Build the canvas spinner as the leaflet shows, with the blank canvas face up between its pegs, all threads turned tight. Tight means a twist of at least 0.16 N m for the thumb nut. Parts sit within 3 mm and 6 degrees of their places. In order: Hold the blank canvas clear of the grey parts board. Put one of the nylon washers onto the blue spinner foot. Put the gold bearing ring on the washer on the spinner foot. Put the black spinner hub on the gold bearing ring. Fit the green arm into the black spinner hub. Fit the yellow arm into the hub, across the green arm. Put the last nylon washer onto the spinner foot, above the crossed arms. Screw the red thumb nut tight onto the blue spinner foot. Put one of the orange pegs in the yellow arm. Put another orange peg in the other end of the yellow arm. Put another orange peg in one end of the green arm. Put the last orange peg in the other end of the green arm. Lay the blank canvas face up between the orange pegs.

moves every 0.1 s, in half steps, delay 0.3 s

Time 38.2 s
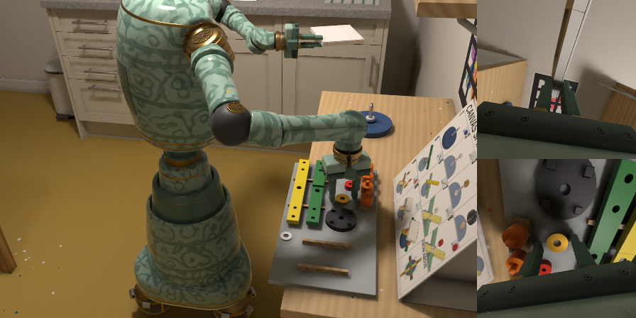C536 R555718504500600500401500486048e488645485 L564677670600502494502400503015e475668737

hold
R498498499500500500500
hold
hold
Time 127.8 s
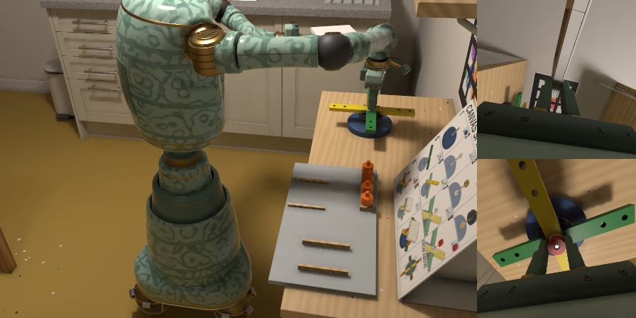C536 R594703597500600500463500407029e550631543 L564677670600502494502400503015e475668737

R498498499500608500500
R499498502502612501500
R499498502502614501500
R499498502500614500500
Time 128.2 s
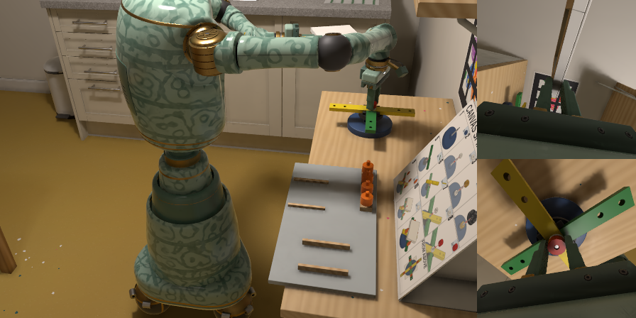C536 R594703597500600499436500423029e550631542 L564677670600502494502400503015e475668737

R499498502500614500500
R501498503500614500500
R501498503500614500500
R501498503502614501500
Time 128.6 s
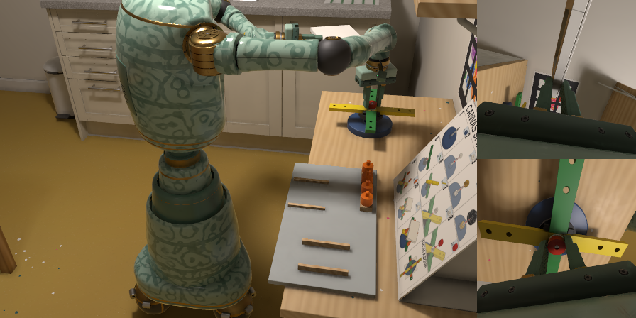C536 R594703597500600499400500494029e550634542 L564677670600502494502400503015e475668737

R504498501502614501500
R504498501500614500500
R504498501500614500500
R504500501500614500500
